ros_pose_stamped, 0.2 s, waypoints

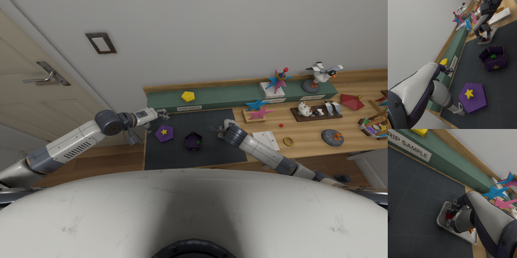R 432 -171 19, 2 -1 -100, 98 -22 3, 11, tips 15 31 124, 24 57 126, 6 58 125, -10 41 59, -21 40 54. L 429 174 116, 16 -18 -97, -64 73 -24, 96, tips 15 12 123, 23 -105 125, 6 -106 125, -9 -40 66, -21 -39 59. Base. Head 0 62. Camera 113 0 671, 46 0 -89, 0 -100 0
right_pose: {position: {x: 0.4318, y: -0.1712, z: 0.0191}, orientation: {x: 0.780, y: 0.626, z: 0.008, w: 0.010}}
right_gripper: {position: 0.0110}
right_thumb: {thumb_x: 0.0147, thumb_y: 0.0313, thumb_z: 0.1243}
right_index: {index_x: 0.0245, index_y: 0.0565, index_z: 0.1262}
right_middle: {middle_x: 0.0064, middle_y: 0.0580, middle_z: 0.1251}
right_ring: {ring_x: -0.0101, ring_y: 0.0410, ring_z: 0.0591}
right_little: {little_x: -0.0213, little_y: 0.0399, little_z: 0.0537}
left_pose: {position: {x: 0.4293, y: 0.1742, z: 0.1163}, orientation: {x: -0.350, y: 0.929, z: -0.113, w: 0.045}}
left_gripper: {position: 0.0960}
left_thumb: {thumb_x: 0.0149, thumb_y: 0.0120, thumb_z: 0.1231}
left_index: {index_x: 0.0235, index_y: -0.1047, index_z: 0.1247}
left_middle: {middle_x: 0.0065, middle_y: -0.1062, middle_z: 0.1252}
left_ring: {ring_x: -0.0095, ring_y: -0.0404, ring_z: 0.0658}
left_little: {little_x: -0.0213, little_y: -0.0391, little_z: 0.0593}
base: {forward: 0.0000, left: 0.0000, turn_left: 0.000}
head: {pan: 0.000, tilt: 1.090}

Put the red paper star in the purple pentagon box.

right_pose: {position: {x: 0.4319, y: -0.1702, z: 0.0283}, orientation: {x: 0.776, y: 0.630, z: 0.007, w: 0.010}}
right_gripper: {position: 0.0000}
right_thumb: {thumb_x: 0.0157, thumb_y: 0.0391, thumb_z: 0.1219}
right_index: {index_x: 0.0233, index_y: 0.0516, index_z: 0.1247}
right_middle: {middle_x: 0.0062, middle_y: 0.0561, middle_z: 0.1238}
right_ring: {ring_x: -0.0101, ring_y: 0.0421, ring_z: 0.0568}
right_little: {little_x: -0.0209, little_y: 0.0400, little_z: 0.0531}
left_pose: {position: {x: 0.4297, y: 0.1740, z: 0.1162}, orientation: {x: -0.350, y: 0.929, z: -0.113, w: 0.044}}
left_thumb: {thumb_x: 0.0150, thumb_y: 0.0117, thumb_z: 0.1232}
left_index: {index_x: 0.0235, index_y: -0.1058, index_z: 0.1245}
left_ring: {ring_x: -0.0095, ring_y: -0.0397, ring_z: 0.0651}
left_little: {little_x: -0.0211, little_y: -0.0391, little_z: 0.0593}
base: {forward: 0.0001, left: 0.0003, turn_left: -0.001}
